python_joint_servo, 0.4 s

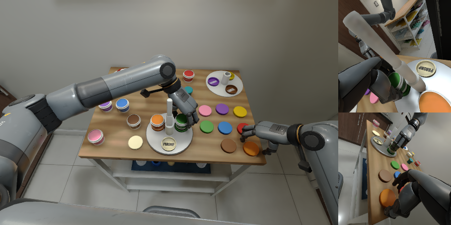R joints -20 35 5 134 59 -78 -35, 395 -276 38, 2 -1 -100, 61 79 1, 63, tips 17 7 124, 27 86 125, 6 86 125, -13 40 67. L joints 50 38 -55 101 95 -75 -59, 463 -12 57, -2 -2 -100, 50 87 -2, 39, tips 16 -18 123, 26 -75 125, 6 -72 124, -13 -42 57. Torso joints 696. Base. Head 5 55. Camera 122 7 590, 57 5 -82, 9 -100 0
right.servo_j([-0.352, 0.606, 0.089, 2.344, 1.024, -1.362, -0.618])
right.gripper.move(0.063)
right.move_thumb(0.017, 0.007, 0.124)
right.move_index(0.027, 0.086, 0.125)
right.move_middle(0.006, 0.086, 0.125)
right.move_ring(-0.013, 0.040, 0.067)
left.servo_j([0.871, 0.667, -0.965, 1.769, 1.660, -1.306, -1.027])
left.gripper.move(0.039)
left.move_thumb(0.016, -0.018, 0.123)
left.move_index(0.026, -0.075, 0.125)
left.move_middle(0.006, -0.072, 0.124)
left.move_ring(-0.013, -0.042, 0.057)
torso.move(0.696)
base.move(0.000, 0.000, 0.000)
head.move(0.095, 0.960)

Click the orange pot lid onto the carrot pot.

right.servo_j([-0.366, 0.593, 0.052, 2.295, 0.996, -1.308, -0.662])
right.gripper.move(0.051)
right.move_thumb(0.017, 0.015, 0.124)
right.move_index(0.026, 0.078, 0.125)
right.move_middle(0.006, 0.078, 0.125)
right.move_ring(-0.013, 0.041, 0.066)
left.servo_j([0.857, 0.653, -0.980, 1.746, 1.643, -1.292, -1.050])
left.gripper.move(0.025)
left.move_thumb(0.017, -0.026, 0.122)
left.move_index(0.026, -0.070, 0.124)
left.move_middle(0.006, -0.068, 0.123)
left.move_ring(-0.013, -0.043, 0.057)
head.move(0.092, 0.959)
